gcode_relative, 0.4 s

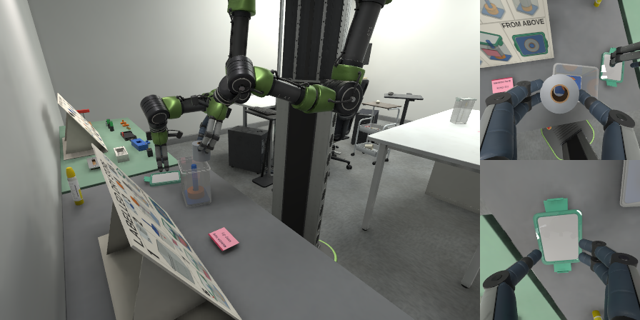R 387 -395 69, 0 0 -100, 68 73 0, 56, tips 0 -37 145, 12 37 147, -12 36 147. L 435 -153 207, 35 -28 -89, -63 -78 0, 48, tips 0 33 145, 12 -32 147, -12 -32 147. Base. Camera 989 316 457, -79 -48 -39, -51 86 -1

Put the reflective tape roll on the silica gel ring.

T1 G91 G1 X0.1 Y-0.4 Z-0.2 A0.0 B0.0 C0.0 S56.7
T2 G91 G1 X-4.8 Y-27.2 Z-9.4 A1.2 B0.6 C-0.4 S33.4
